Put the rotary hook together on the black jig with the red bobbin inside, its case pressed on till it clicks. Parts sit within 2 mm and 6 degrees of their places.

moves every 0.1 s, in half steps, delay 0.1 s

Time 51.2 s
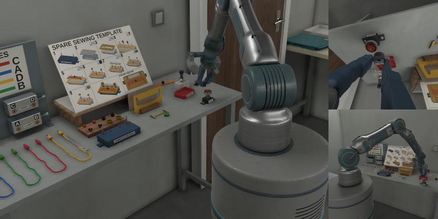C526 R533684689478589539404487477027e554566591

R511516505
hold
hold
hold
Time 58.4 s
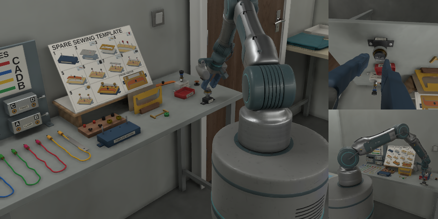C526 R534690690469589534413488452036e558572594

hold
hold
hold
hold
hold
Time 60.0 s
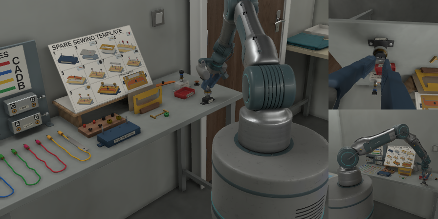C526 R534690690469589534413488452020e558573595

R500532496
R500534496
R500532496
R500524496
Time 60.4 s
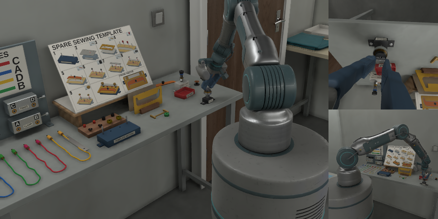C526 R534691690469589534413489452020e558573595

R498516495
R498508495
R500500496
R500494496
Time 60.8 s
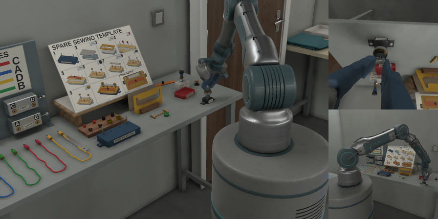C526 R534690690469589533413488452020e558573594

R500492496
hold
hold
hold
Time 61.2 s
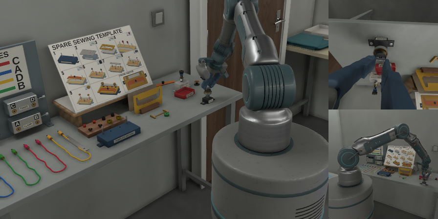C526 R535690690469589533413488452020e558572594

hold
R499494497
R499492497
R500492496
hold
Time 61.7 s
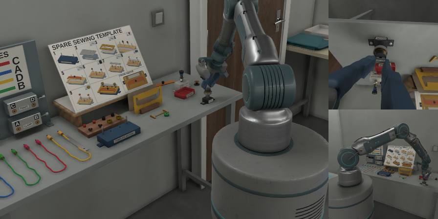C526 R534689690469589533413488452020e558571594

hold
hold
R499502497
R499506497
R499510497
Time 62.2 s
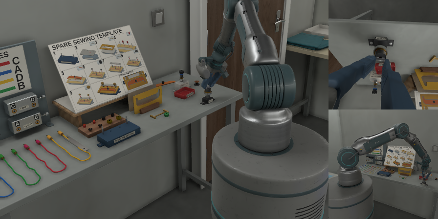C526 R534690690469589533413488452020e558572594

R499512497
R500518496
R500524496
R498530495
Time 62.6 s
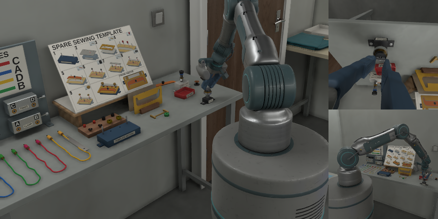C526 R535690690469589534413488452020e558573595

R497536496
R498538495
R498536495
R498526495
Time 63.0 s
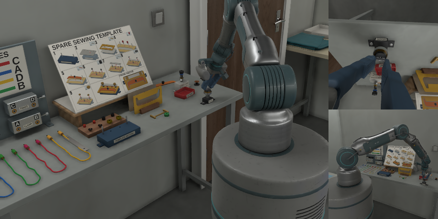C526 R535691690469589534413488452020e558574595

R498516495
R498506495
R498498495
R498492495
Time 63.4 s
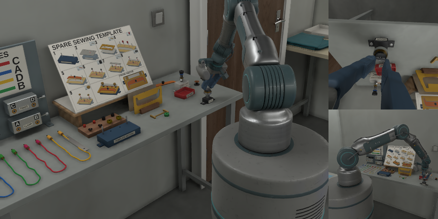C526 R535691690469589533413488452020e558573594

R498488495
hold
hold
hold
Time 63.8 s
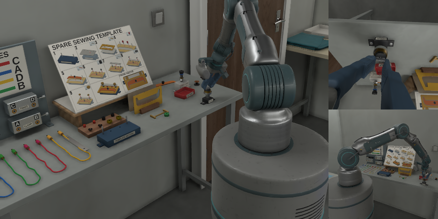C526 R534690690469589533413488452020e558572594

hold
R500498496
R500500496
R500502496
